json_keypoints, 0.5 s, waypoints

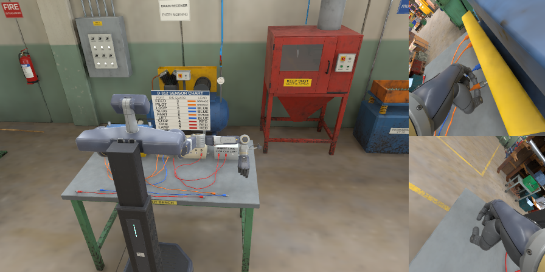R 283 -615 76, 0 -2 -100, -100 -3 0, 9, tips 17 30 106, 18 64 108, 6 44 74, -10 41 66, -21 39 59. L 491 250 43, 3 -10 -99, 11 -99 10, 1, tips 18 -36 105, 20 -58 106, 7 -45 62, -10 -43 56, -22 -41 51. Base. Camera -1164 -545 1232, 85 12 -51, 12 -99 -3
{"right": {"points": [282.6, -612.1, 196.5, 297.3, -614.5, 76.5, 268.8, -615.2, 76.4], "thumb": [16.8, 30.2, 106.0], "index": [17.9, 64.0, 107.7], "middle": [6.4, 43.5, 73.7], "ring": [-10.2, 40.6, 66.3], "little": [-21.2, 39.1, 59.5]}, "left": {"points": [487.3, 261.3, 162.7, 492.3, 239.4, 44.4, 490.1, 259.8, 42.3], "thumb": [17.6, -35.8, 105.0], "index": [20.1, -57.8, 106.3], "middle": [6.8, -45.1, 62.2], "ring": [-10.2, -43.0, 56.0], "little": [-21.9, -41.5, 50.7]}, "base": [0.0, 0.0, 0.000]}

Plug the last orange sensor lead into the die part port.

{"right": {"points": [282.3, -612.1, 196.8, 297.4, -614.5, 76.9, 268.2, -615.2, 76.8], "thumb": [16.6, 30.0, 106.1], "index": [17.9, 63.9, 107.7], "middle": [6.4, 43.9, 73.5], "ring": [-10.3, 40.6, 66.4], "little": [-21.5, 38.9, 59.4]}, "left": {"points": [507.5, 261.3, 162.8, 512.8, 239.6, 44.5, 510.7, 259.4, 42.4], "thumb": [19.7, -52.6, 95.2], "index": [21.5, -42.0, 95.7], "middle": [6.8, -44.2, 62.8], "ring": [-10.6, -42.5, 55.6], "little": [-21.5, -41.5, 50.7]}, "base": [0.1, 0.0, 0.000]}
